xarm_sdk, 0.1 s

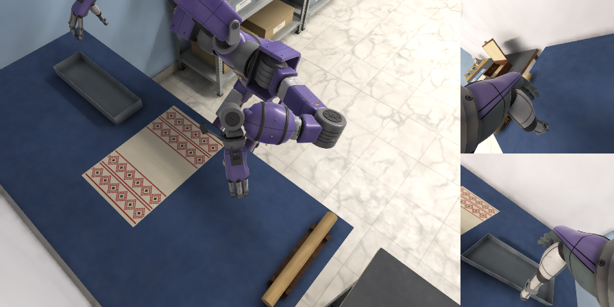R 392 -430 282, 0 0 -100, 100 0 0, 96, tips 15 -12 123, 21 106 124, 4 106 125, -13 107 122. L 474 359 170, 0 0 -100, -60 -80 0, 60, tips 15 -9 124, 21 -84 126, 4 -85 125, -12 -85 122. Base. Camera 852 701 1107, -41 -38 -83, -68 73 0
right.set_servo_cartesian([391.7, -429.6, 281.7, 179.9, -0.1, 90.0])
right.set_gripper_position(850)
right.move_thumb(14.9, -12.0, 123.1)
right.move_index(21.1, 105.6, 124.2)
right.move_middle(3.9, 106.3, 125.3)
right.move_ring(-12.6, 106.7, 121.6)
left.set_servo_cartesian([473.6, 359.4, 170.4, 179.8, -0.1, -37.0])
left.set_gripper_position(530)
left.move_thumb(15.2, -9.5, 124.5)
left.move_index(20.9, -83.8, 125.6)
left.move_middle(4.1, -84.8, 125.4)
left.move_ring(-12.4, -85.1, 121.6)
base.move(0.0, 0.0, 0.0)

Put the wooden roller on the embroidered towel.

right.set_servo_cartesian([391.8, -429.8, 281.6, 179.9, 0.0, 89.9])
left.set_servo_cartesian([471.5, 410.6, 160.4, 180.3, -0.2, -30.0])
left.set_gripper_position(531)
left.move_thumb(15.3, -9.2, 124.5)
left.move_index(20.9, -84.0, 125.6)
left.move_middle(4.1, -84.8, 125.3)
left.move_ring(-12.4, -84.5, 121.6)
